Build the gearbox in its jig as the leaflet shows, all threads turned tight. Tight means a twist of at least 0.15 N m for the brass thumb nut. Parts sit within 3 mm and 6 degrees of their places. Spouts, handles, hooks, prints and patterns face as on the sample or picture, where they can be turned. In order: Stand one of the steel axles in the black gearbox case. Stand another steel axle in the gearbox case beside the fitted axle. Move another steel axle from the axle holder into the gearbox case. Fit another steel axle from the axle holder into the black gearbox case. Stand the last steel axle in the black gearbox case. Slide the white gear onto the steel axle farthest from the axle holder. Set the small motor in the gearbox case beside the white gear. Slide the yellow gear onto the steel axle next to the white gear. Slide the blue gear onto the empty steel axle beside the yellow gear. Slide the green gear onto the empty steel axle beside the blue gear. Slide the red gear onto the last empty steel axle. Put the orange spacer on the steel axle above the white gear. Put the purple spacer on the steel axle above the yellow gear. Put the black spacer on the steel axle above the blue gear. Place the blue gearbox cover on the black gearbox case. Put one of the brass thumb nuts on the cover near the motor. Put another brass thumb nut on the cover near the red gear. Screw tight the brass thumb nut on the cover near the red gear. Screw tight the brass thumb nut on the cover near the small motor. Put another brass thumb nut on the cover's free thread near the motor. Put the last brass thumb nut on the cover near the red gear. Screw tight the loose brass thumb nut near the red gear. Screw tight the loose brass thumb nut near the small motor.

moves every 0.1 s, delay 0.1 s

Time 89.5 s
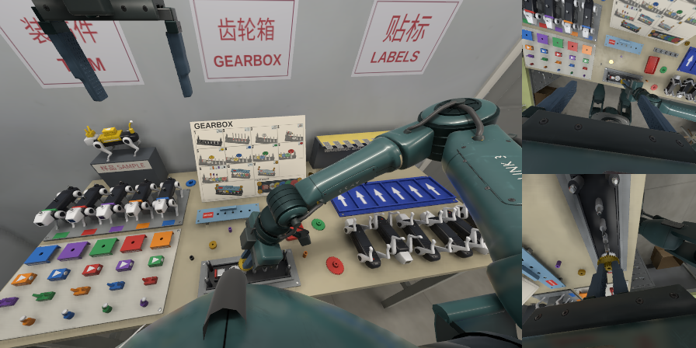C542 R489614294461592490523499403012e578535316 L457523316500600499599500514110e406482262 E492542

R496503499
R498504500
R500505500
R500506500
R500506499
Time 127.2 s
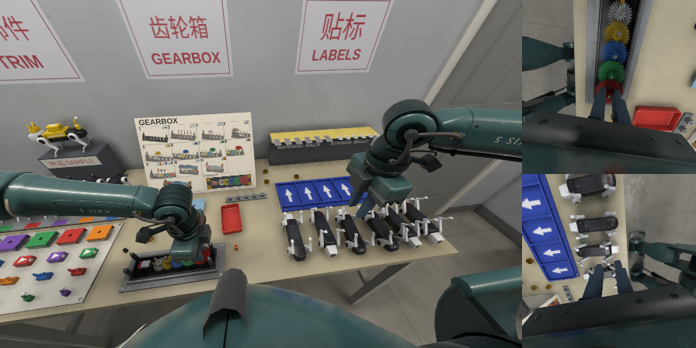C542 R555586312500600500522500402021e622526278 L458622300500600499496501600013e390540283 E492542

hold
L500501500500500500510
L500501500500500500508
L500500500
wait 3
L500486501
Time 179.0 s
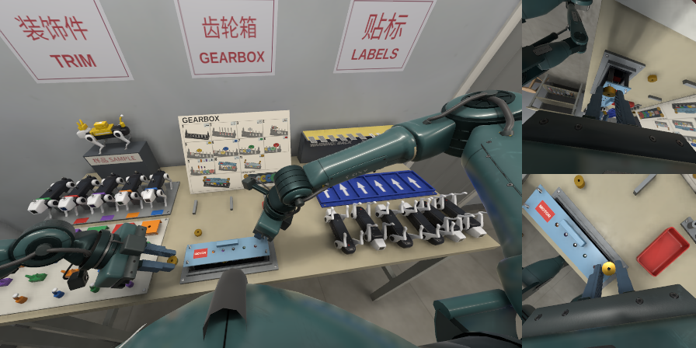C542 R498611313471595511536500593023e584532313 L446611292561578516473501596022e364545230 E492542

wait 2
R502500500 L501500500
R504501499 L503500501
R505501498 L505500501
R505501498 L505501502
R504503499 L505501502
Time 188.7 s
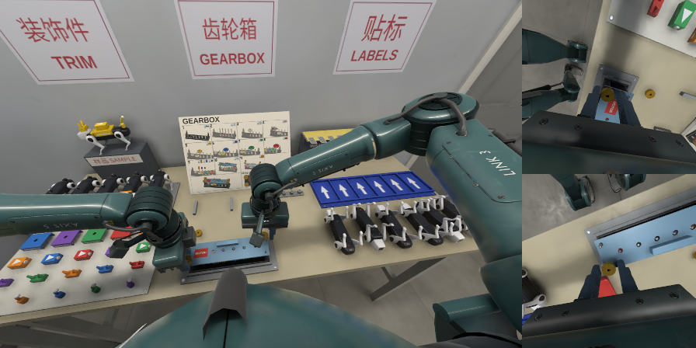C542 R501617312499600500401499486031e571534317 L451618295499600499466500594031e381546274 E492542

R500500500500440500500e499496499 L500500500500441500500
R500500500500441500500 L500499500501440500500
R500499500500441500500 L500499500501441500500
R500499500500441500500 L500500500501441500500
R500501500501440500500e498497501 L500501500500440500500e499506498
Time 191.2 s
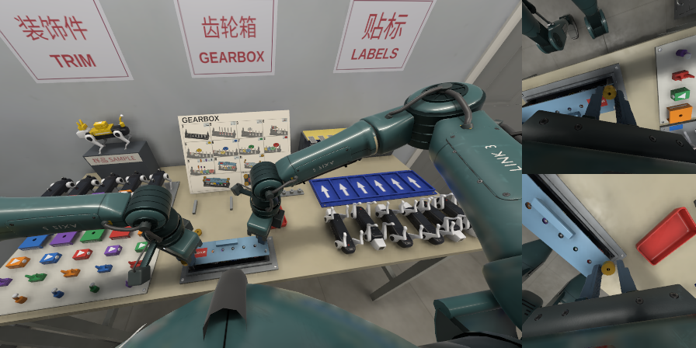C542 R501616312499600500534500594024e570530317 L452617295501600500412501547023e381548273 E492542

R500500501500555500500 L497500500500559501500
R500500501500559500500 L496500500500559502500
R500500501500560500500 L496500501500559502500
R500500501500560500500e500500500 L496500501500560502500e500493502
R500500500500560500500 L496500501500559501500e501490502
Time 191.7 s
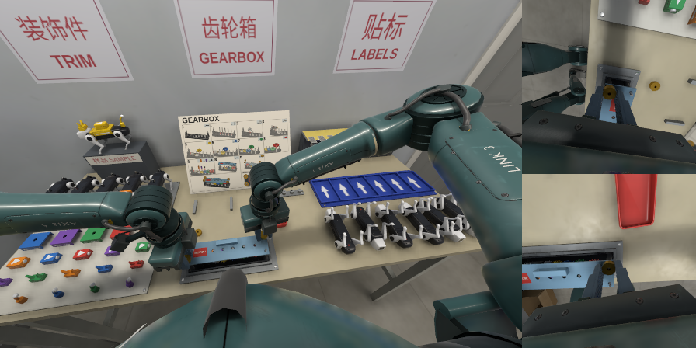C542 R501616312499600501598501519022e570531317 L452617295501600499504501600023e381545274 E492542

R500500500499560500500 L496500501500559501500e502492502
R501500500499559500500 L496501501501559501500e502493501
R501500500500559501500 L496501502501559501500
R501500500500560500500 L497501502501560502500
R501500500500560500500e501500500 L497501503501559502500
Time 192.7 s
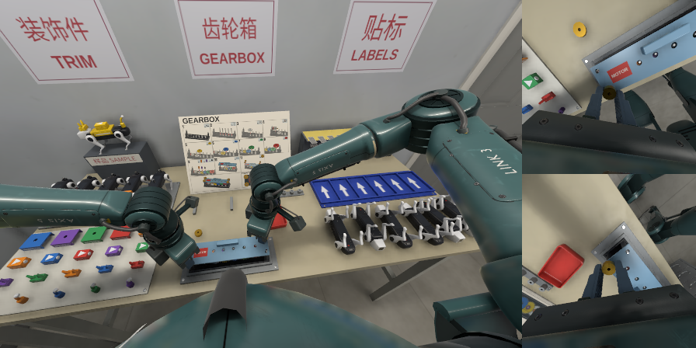C542 R501617312499600501455500411022e570533317 L451617294500600499577499437023e382539276 E492542

R501499499499560500500e501500500 L500500502500465501500e501500500
R500499499500560500500 L500500500500444500500
R500499499500560500500 L500500500501441500500
R499500500499560501500 L500500500501441500500
R499500500499559501500e501501500 L500500500500441500500e499505499
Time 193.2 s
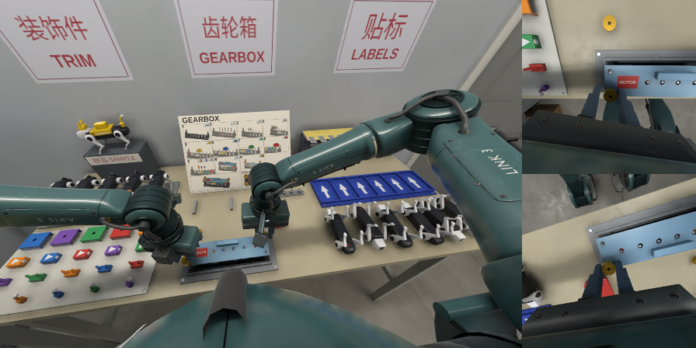C542 R501616312499600501401499513022e571534317 L451617295500600500599500513031e382540275 E492542

R500500500500559500500 L500500500500440500500
R500499500500551500510 L500500500500440500500
R499499499500510500509 L500500499501441500500e498505498
R500500500500466500500 L500500500501441500500
R500501500500445500500e499496500 L500500500500440500500
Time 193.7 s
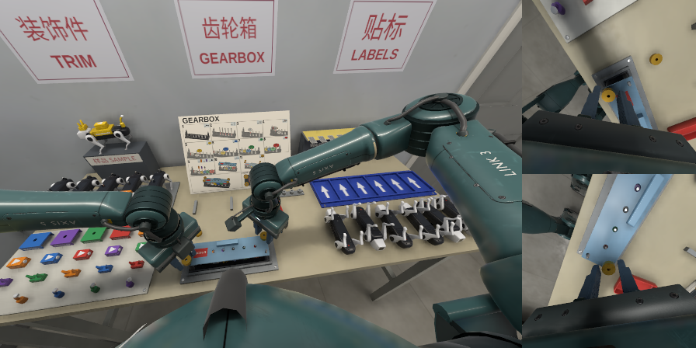C542 R501616312499600500413499550031e571534317 L451617295500600500532500595031e382543275 E492542

R501501500500441500500 L500501500500440500500
R500499500500440500500 L500500500501441500500e498505498
R500499500500440500500 L500500500501441500500
R500500500501441500500 L500500500500440500500
R500501500501441500500e499497500 L500500500500440500500e499504499
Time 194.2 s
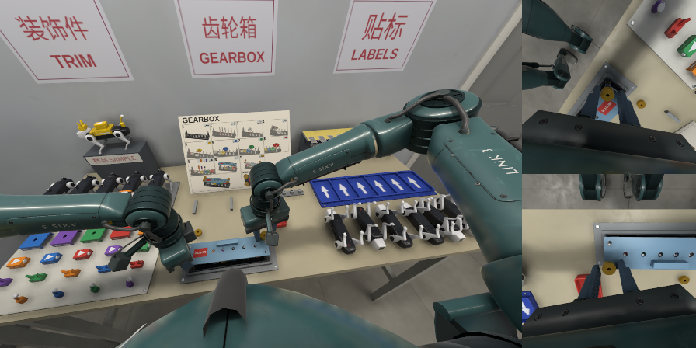C542 R501616312499600500417500444031e571533317 L451617295500600499429500570031e381547273 E492542

R500500500500440500500 L500500500501441500500
R500500500500440500500 L500500500501441500500
R500500501500441500500 L500500500500441500500
R500500500500441500500e498497500 L500500500500441500500e500505499
R500500500500441500500 L500500500500440500500
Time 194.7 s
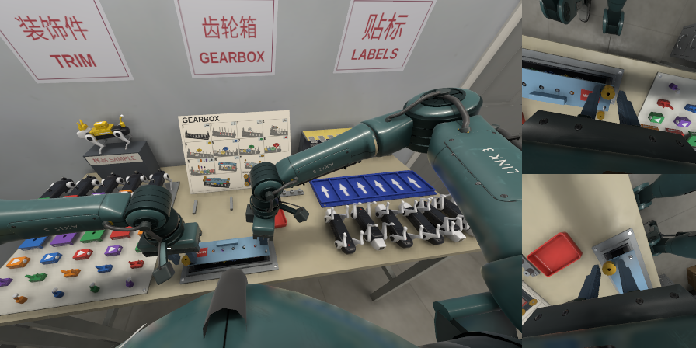C542 R501616312499600500503500400031e571532317 L451617295500600499403499477031e381550273 E492542

R500500500501441500500 L500500500501440500500
R500500500501440500500 L500500500501440500500
R500500500500444500500 L500500500500445500500e500505499
R500500500500465500500 L500500500500466500500
L500500500500488500500
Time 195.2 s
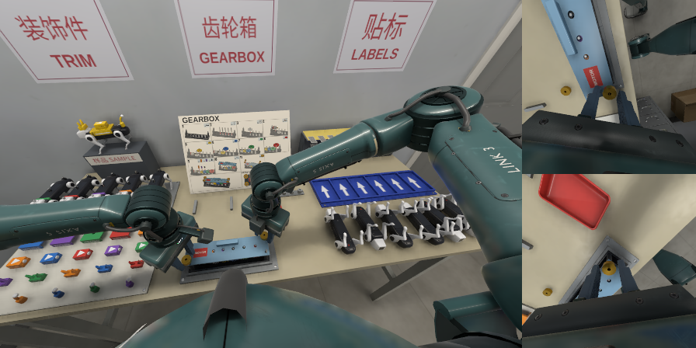C542 R501616312499600500588501452031e570531317 L451617295500600499471499404031e381553272 E492542

R500500500500498500500 L500500500500498500500
L500500500
hold
R500500500500496499500 L500500500500504500469
R500500500500476499500e497497500 L500500500500525500500
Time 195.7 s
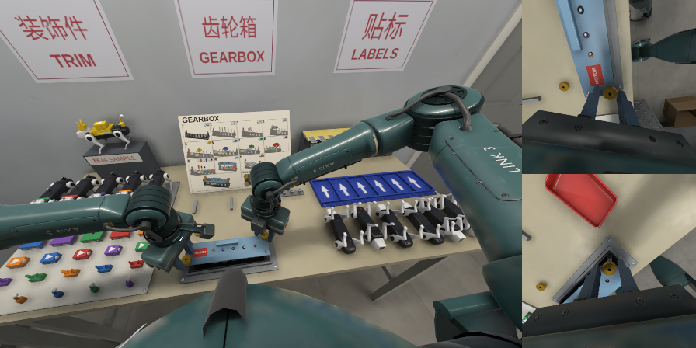C542 R501616312499600500591501459031e570531317 L451616295499600500473499404030e381553272 E492542

R500500500500454500500 L500500500500548500500
R500500500500443500500 L500500500500558500500e501492502
R500500500500441500500 L500500500499559500500
R500500500500440500500 L500500500499559500500
R500500500500440500500e499497500 L500500500500560500500e502493503
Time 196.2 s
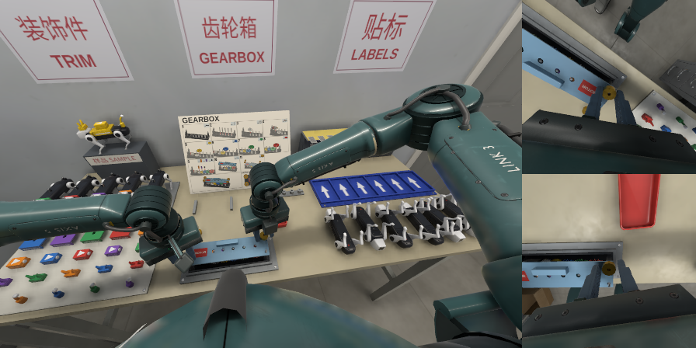C542 R501616312499600500584500555031e570531317 L452617295500600499404500471023e381550273 E492542

R500500500501441500500 L499500499500560501500
R500500500501449500469 L499500499500559501500
R500500500500490500500 L498500500500559501500
R500500500499534500500 L498500500499560501500e501491503
R499500500499555500500 L497500500500560501500
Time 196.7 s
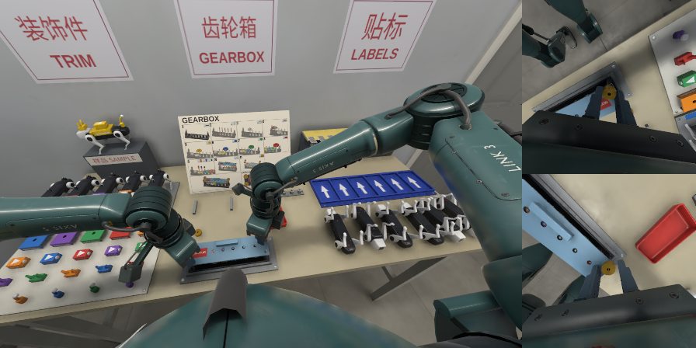C542 R501616312499600500547500588031e570530317 L452617295501600500425501566023e381548273 E492542

R499500500500560500500e499498500 L497500500500559501500
R500500500500560500500 L497500501500559501500
R500500501500559500500 L497500501500560502500e502490504
R500500501500559500500 L497500501501559502500
R500500500500560500500 L496500501501559501500
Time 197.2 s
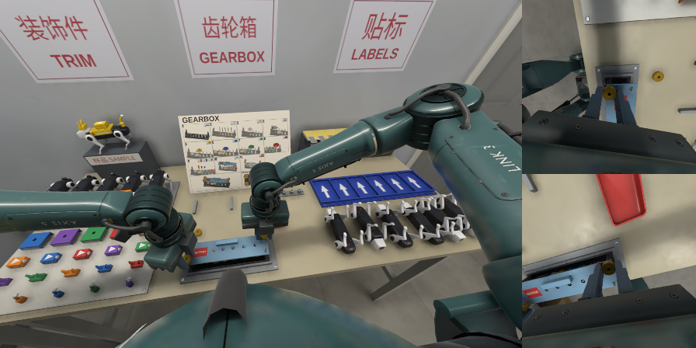C542 R501616312499600500600501497022e570531317 L452617294500600499527501596023e382543275 E492542

R501500500500560500500e501500500 L497500502500559501500
R501500501500560500500 L497500502500560501500
R501500501500559500500 L497500502501559501500
R501500501500560500500e502500499 L497501502501559501500e500492503
R501500500500560500500 L498501503501560501500
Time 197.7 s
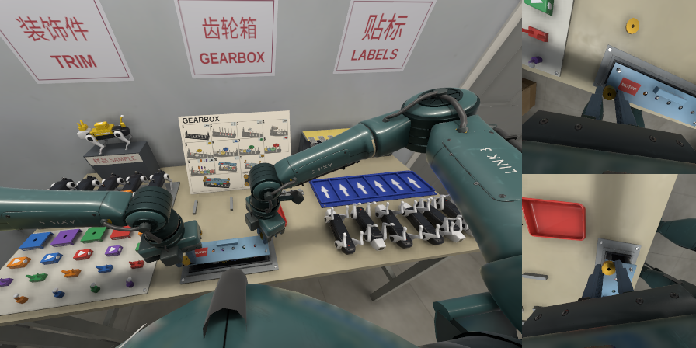C542 R500616312499600500541500409022e570532317 L452617294501600499598500519023e382541275 E492542

R501499500500559500500 L498500503500560501500
R501499500500559500500 L499500503500559501500
R501499499500560500500e501499500 L499500502501551501510e503493503
R501499499500560500500 L500500502501510500508
R501499499499559500500 L500500502501466501500
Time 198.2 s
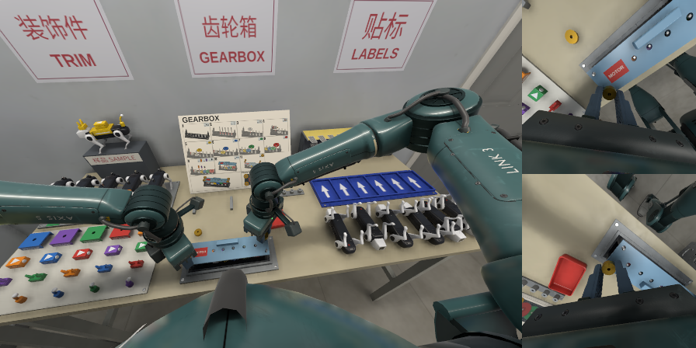C542 R501616312499600501428500431022e570532317 L452617295500600499574499433032e383537276 E492542

R500500500499559500500e501500500 L500501500501444501500
R500500500499560500500 L500500500501440500500
R500499499500560500500 L500500500500441500500e498505499
R500499499500559500500 L500500500500441500500
R499500499500559500500 L500500500501440500500
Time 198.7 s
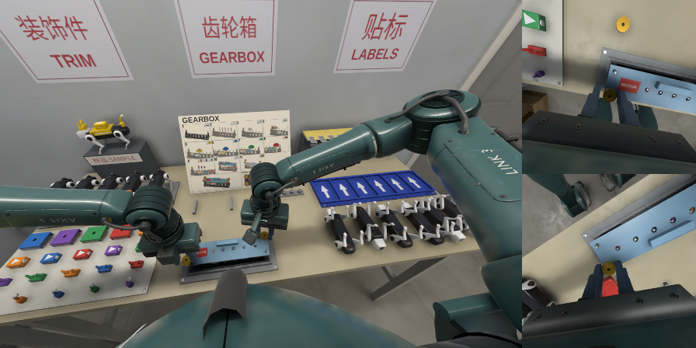C542 R501616312500600501403500524022e571533317 L452617295499600499597501523031e382540276 E492542

R500500500500552500510 L499500500501440500500e498503498
R499500500500510500509 L500500500500441500500
R499500500500465500500e499496500 L500500500500441500500
R500500500500444500500 L500500500500440500500
R501500500500441500500 L500500500501440500500
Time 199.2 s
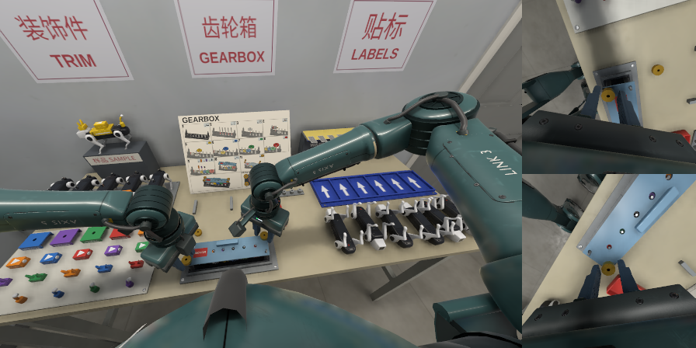C542 R501616312499600501408499540031e571533317 L451617295499600499521501598031e382543275 E492542

R500500500500441500500 L500500500501441500500
R500500500500441500500e498496500 L500500500501441500500e498504498
R500500500500440499500 L500500500500441500500
R500500500500440500500 L500500500500441500500
R500500500500441500500 L500500500501440500500
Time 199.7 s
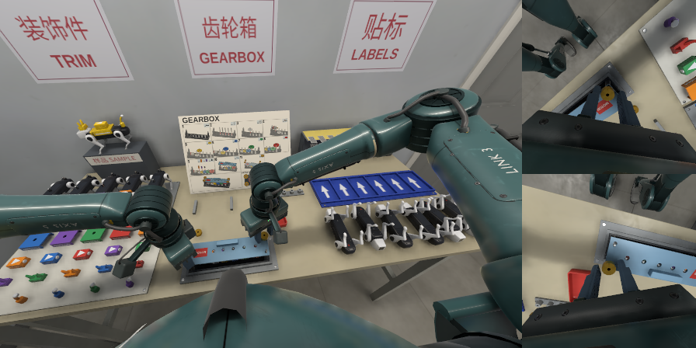C542 R501616312500600500424500435031e570532317 L451617295500600499422500562031e381546274 E492542

R500500500501441500500 L500500500501440500500e499505498
R500500500501440500500 L500500499500440500500
R500500500500440500500 L500500500500441500500
R500500500500441500500e500496500 L500500500501441500500
R500500500500441500500 L500500501501441500500
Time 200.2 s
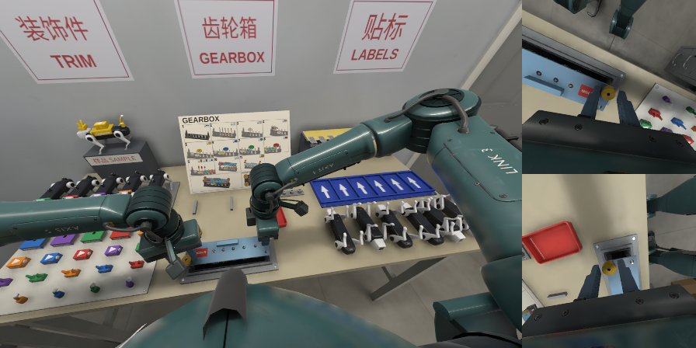C542 R501617312499600500525501403031e570532317 L451617295500600499410499456031e381551272 E492542

R500500500500440499500 L500500500500441500500e500506499
R500500500500445499500 L500501500500444500500
R500499501500466500500 L500500500500465500500
R500499500500487500500
L500500500500498500500
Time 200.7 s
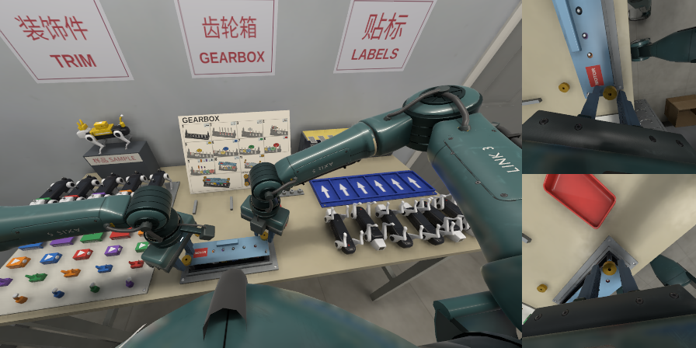C542 R501616312500600500590501456031e570531317 L451617295500600500475499403031e381554272 E492542

hold
hold
R501501500500476500500 L500500500500525500469e500493502
R501501500500451500500 L500500500500550500500
R500500500500441500500e500497500 L500500500500559500500
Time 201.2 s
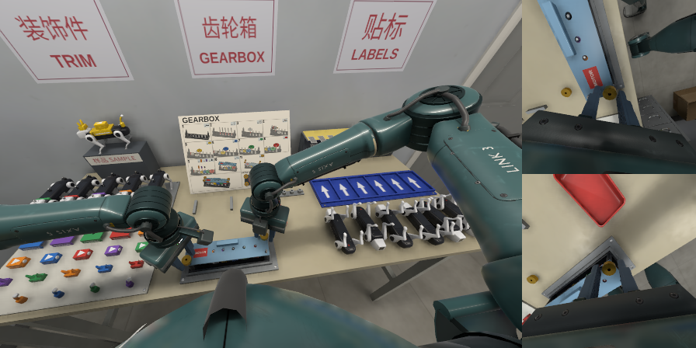C542 R501616312500600500598500480031e570531317 L451617295500600500452500412025e381553272 E492542

R499500500500440500500 L501500500499560500500
R499500500500441500500 L500500500499560500500
R500500500500441500500 L500500500500560500500
R500500500500441500500e499496500 L499500500500559500500e500492502
R500500500500448500469 L499500500500560500500
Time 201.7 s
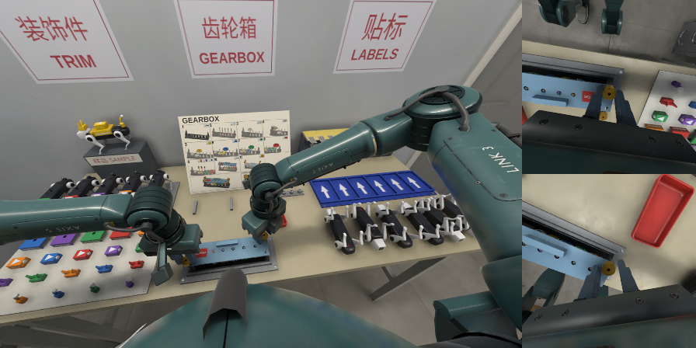C542 R501617312499600500553500585031e569531317 L452617295500600499401500516022e381549273 E492542

R500499500500490500500 L498500500500560501500
R500500500500534500500 L498500500500559501500e500491502
R500500500500555500500 L497500500500559501500
R500500500500560500500 L497500500500560501500
R500500501500560500500e500499500 L497500500500559501500
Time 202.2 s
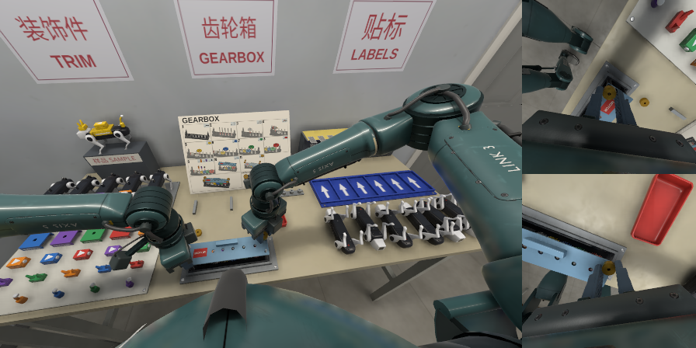C542 R501616312499600500580501560023e570531317 L452617295501600499461501592022e381546274 E492542

R500500501500560500500 L496500501500559501500
R500500501499560500500 L496500501500560501500
R501500500499559501500e502500499 L496500501501559502500e501491503
R501500500500560501500 L497500502501559502500e502489504
R501500500500560500500 L497500502500559501500
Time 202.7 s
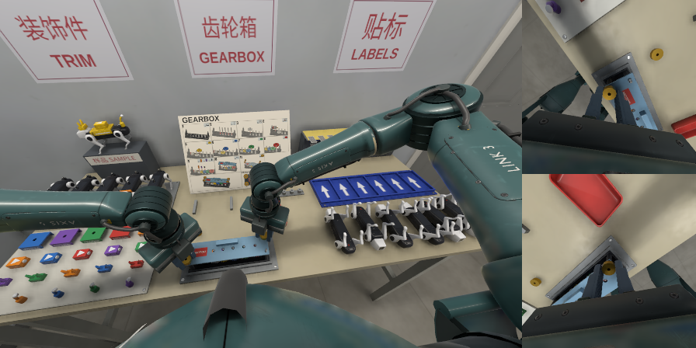C542 R501616312499600500589501454023e569530317 L452616294501600499565500576022e382542275 E492542

R501499501500560500500 L497500502500560501500
R501499500500559500500 L497500503501559501500
R501500500500559500500 L498500503501559501500e501492502
R501500500500560500500 L498500503501559501500
R501500500499559500500 L499500503501559501500
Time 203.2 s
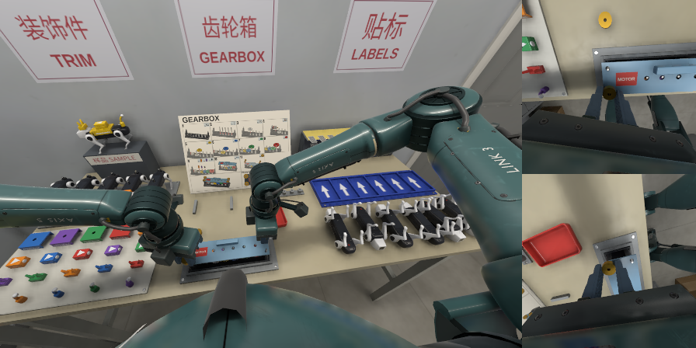C542 R501616312499600501497501400023e570532317 L452617294501600499597499474022e382539276 E492542

R501499500499559500500e501500500 L499500503501551501510e504493503
R501499499499560500500 L500500502501510501509
R500499499500560500500 L500500501501466500500
R500500499500559500500e501501500 L500500500501445500500
R500500499499559501500 L500500500500441500500
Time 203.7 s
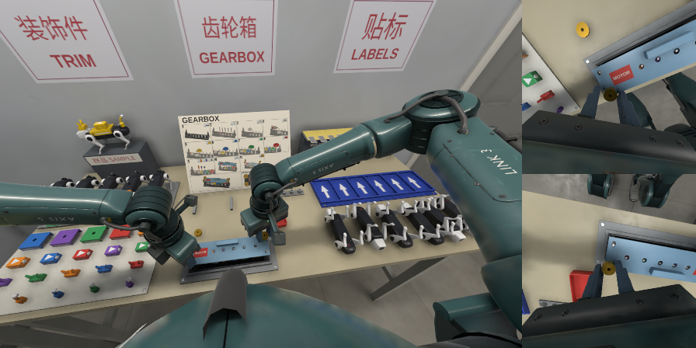C542 R501616312500600501409500459023e570533317 L451617295500600499591500458031e383538276 E492542

R500500499499560501500 L500500500500440500500e498505499
R500499500499559500500 L500500500500440500500
R499500500499559500500 L500500500501441500500
R499500500500552500510e500501500 L500500500501441500500e499506498
R500499500500510500508 L500500500500441500500
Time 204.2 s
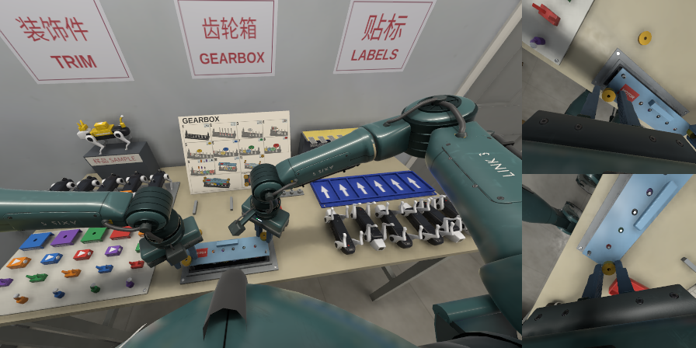C542 R501617312499600500422499562023e571535317 L451617295500600500578500563031e382542275 E492542

R500499499500465500500 L500500500500440500500
R500499500500445500500 L500500500500440500500e499504499
R500500500500441500500 L500500500500440500500
R500500500501440500500e499495500 L500500500501441500500
R500500500501440500500 L499500500501441500500
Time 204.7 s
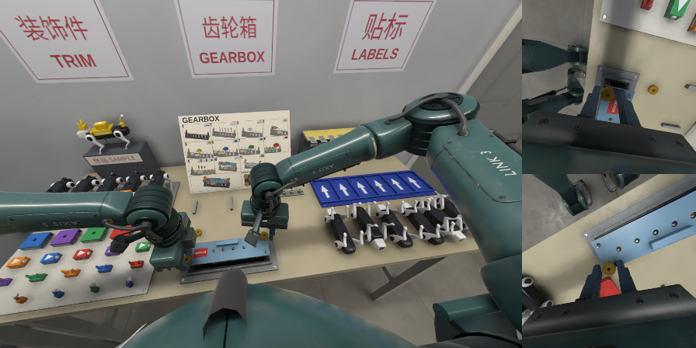C542 R501617312499600500400499497031e571534317 L451617295500600499477501597031e382544274 E492542

R500500500500440500500 L500500500500440500500
R500500500500441500500 L500500499500441500500e500505499
R500500500500441500500 L500500500501441500500
R500500500500441500500e498496500 L500500500501440500500
R500500500500440500500 L500500500500440500500
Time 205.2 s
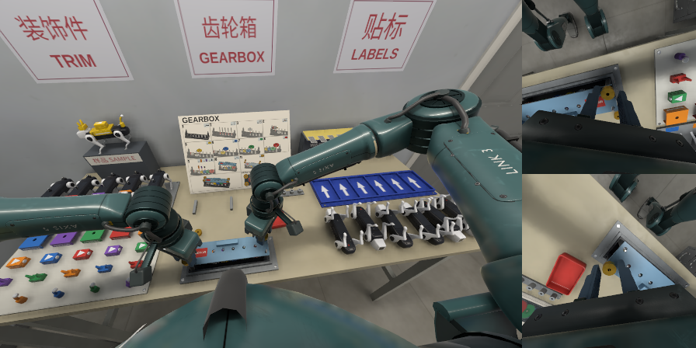C542 R501617312499600500459500409031e571533317 L451617295500600500402500522031e381548273 E492542

R500500500501440500500 L500500500500441500500
R500500500501440500500 L500500500500441500500e499506498
R500500500500441500500 L500500500501440500500
R500500500500441500500 L500500500501440500500
R500500500500445500500e498497500 L500500500500445500500e500505499
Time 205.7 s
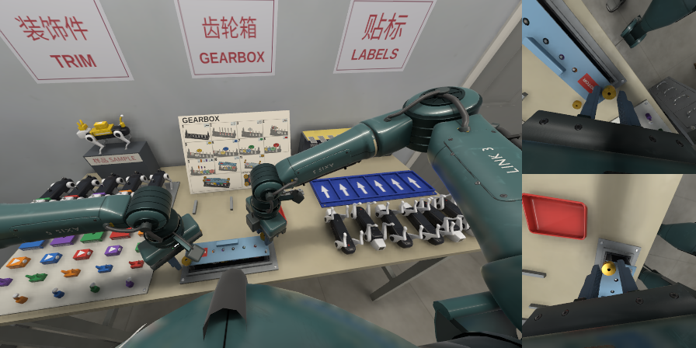C542 R501617312499600500564501423031e570532317 L451617295500600500438500422031e381552272 E492542

R500500500500465500500 L500501500500465500500
R500500501500487500500
R500500500
hold
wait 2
R500500500501475500500 L500499500499524500469
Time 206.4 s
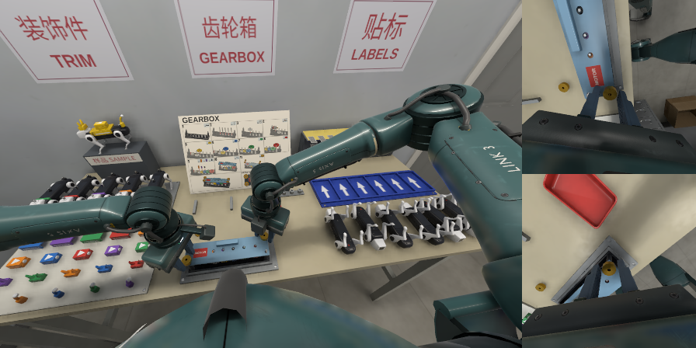C542 R501616312499600500590501456031e570531317 L451617295500600500475500403031e381553272 E492542

R500500500501451500500 L500499500499549500500
R500500500500442499500 L500500500500559500500e500492502
R500500500500441499500 L500501500500560500500
R500500500500440500500 L500500500500559500500
R500500500500440500500e500497500 L499500500499559500500e500492502
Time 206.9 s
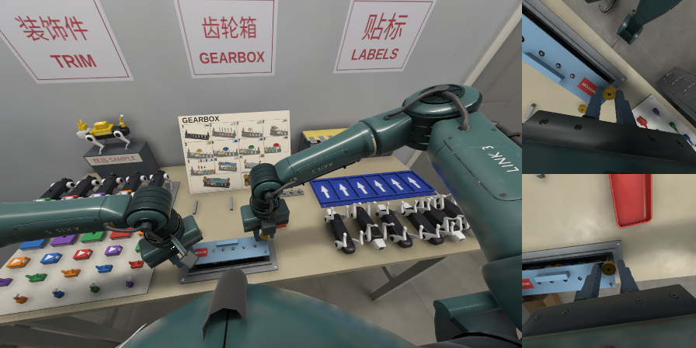C542 R501617312500600500594500534031e569531317 L452617295500600500413500451023e381551272 E492542

R500500500500441500500 L499500499499560501500
R500499500501449500469 L499500499500560501500
R500500500500490500500 L498500499500559500500
R500500500500534500500e499499500 L498500500500559501500e500491502
R500500500500556500500 L498500500500560501500
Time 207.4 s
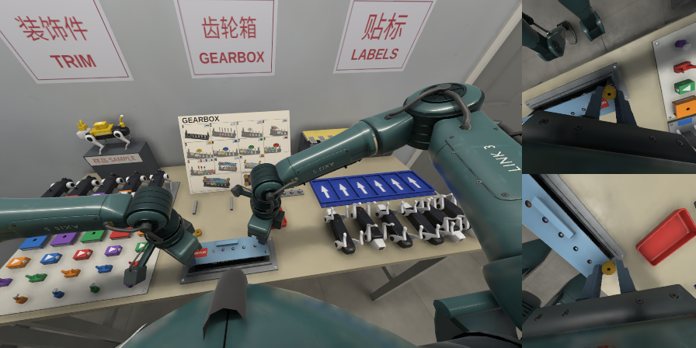C542 R501617312499600500548500588023e569530317 L452617295501600500425501566023e381547274 E492542

R500500500500559500500 L497500500500559501500
R500500500499559500500e500500500 L497500500500559501500
R500500500499560500500 L497500501500559501500
R500500501500560500500 L497500501500559501500e503492503
R500500501500560501500 L498500501500559501500
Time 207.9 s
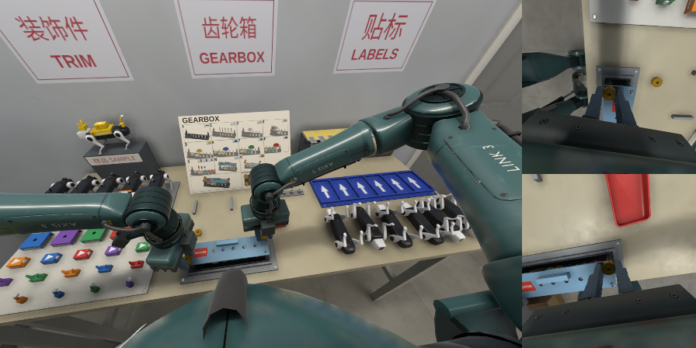C542 R501617312500600500600500508022e569531317 L452617294501600499515501599022e381544274 E492542

R500500501500560501500e502501500 L498500501500560501500
R501500500500559500500 L498500501501560501500
R501500500500559500500 L498501501501559501500
R501500501500560500500e501500500 L498501501500559501500e503492501
R501500501500560500500 L498500502500559501500
